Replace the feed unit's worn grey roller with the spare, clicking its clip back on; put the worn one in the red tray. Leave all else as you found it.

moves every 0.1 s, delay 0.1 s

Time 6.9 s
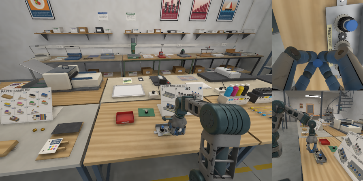C529 R569657374500600500571500571010t500486656i515500656m500515657r486500656e567558311

R501528493
R500521498
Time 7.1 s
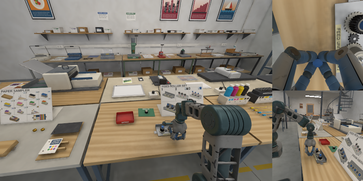C529 R569664372500600500571500571010t500486656i515500656m500515657r486500656e568559311

R500515500
R500508500
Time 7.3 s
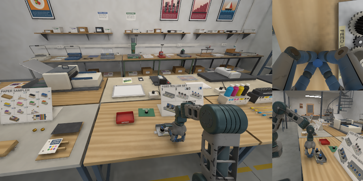C529 R569668371500600500571500571010t500486656i515500656m500515657r486500656e568560313

hold
hold
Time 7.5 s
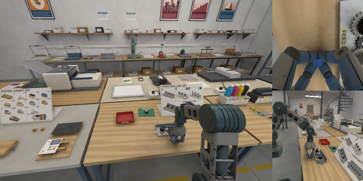C529 R569670371500600500571500571010t500486656i515500656m500515657r486500656e568561314

Rt500516491i474500483m500473482r526500483
R500501500t500506497i491500495m500490495r509500495
Rt500499500i501500500m500501500r499500500
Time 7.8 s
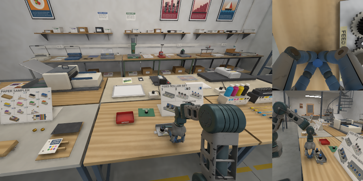C529 R569670371500600500571500571010t500485656i515500656m500515657r485500656e568561314

Rt500497500i503500500m500503500r497500500
Rt500496500i505500500m500505500r495500500
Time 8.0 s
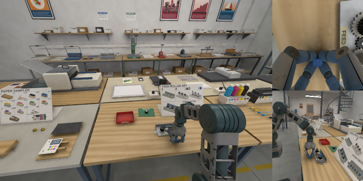C529 R569670371500600500570500571013t500484657i516500657m500516657r484500657e568561314

Rt500485500i515500500m500516500r485500500
Rt500484500i517500500m500518500r483500500
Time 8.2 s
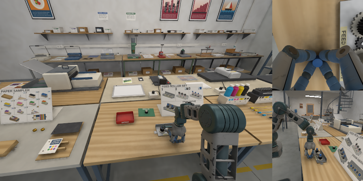C529 R569670371500600500570500571018t500481656i519500656m500518656r482500656e568561314

R500499500t500484501i517500501m500518501r483500501
R500488500t500490501i512500501m500512501r488500501
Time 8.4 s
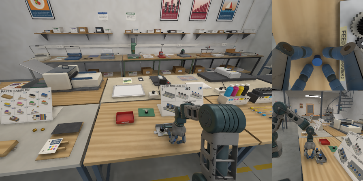C529 R569670371500600500571500571036t500472656i527500656m500527656r473500656e568561314

R500474501502501500500t500500501i503500501m500503501r497500501
R499463505506501500500t500504500i496500500m500496500r503500500
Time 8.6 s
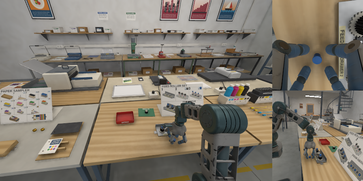C529 R569666371500600500571500571055t500463657i537500657m500537657r464500657e568560313

R498460512511500500500t500505500i494500500m500494500r505500500
R497470526514500500500t500503500r504500500
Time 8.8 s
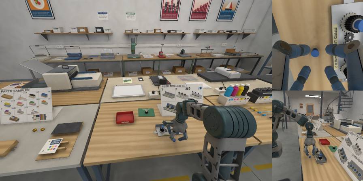C529 R569658373500600506571496570049t500467657i534500657m500534657r466500657e568558308

R495484536515500500500
R494500540514500500500
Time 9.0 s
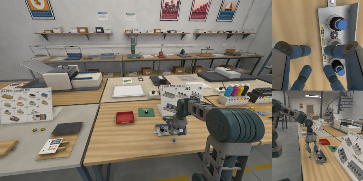C529 R568652380500599517571488569044t500468657i532500657m500532657r468500657e568557304

R495511535513500500500r501500500
R497518522509500500500
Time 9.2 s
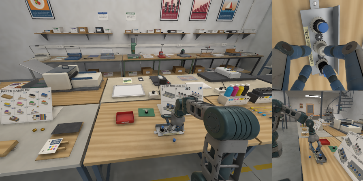C529 R567653388500596526571481568044t500469657i531500657m500531657r468500657e567557306

R499520509505500500500
R500519501
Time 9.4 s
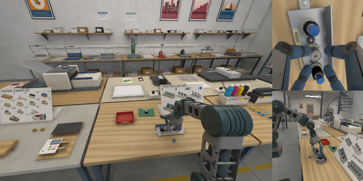C529 R567657392500595531571478567043t500469657i531500657m500531657r469500657e567558309

R500517499
R500510500
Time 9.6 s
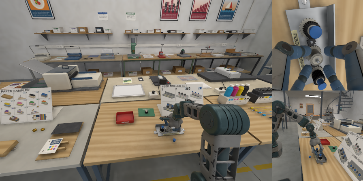C529 R567661392500595532571477566043t500469657i531500657m500531657r469500657e567559311

hold
hold
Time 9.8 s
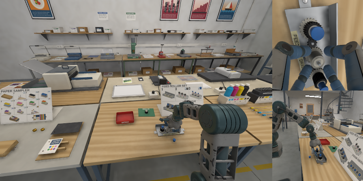C529 R567663392500595533571477566043t500469657i531500657m500531657r469500657e567559312

hold
Rt500505500i496500500m500496500r505500500
hold
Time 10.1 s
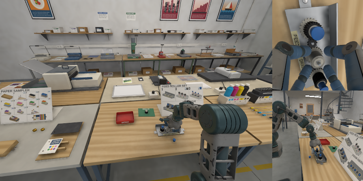C529 R567663392500595533571477566043t500469657i531500657m500531657r469500657e567559312

Rt500505500i496500500m500495500
Rt500505500i496500500m500495500r505500500
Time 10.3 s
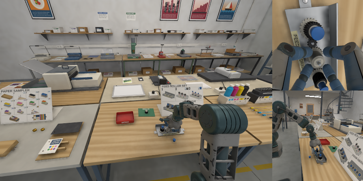C529 R567663392500595533571477566036t500473657i528500657m500528657r473500657e567559312

Rt500505500i496500500m500496500r505500500
Rt500505500i496500500m500495500
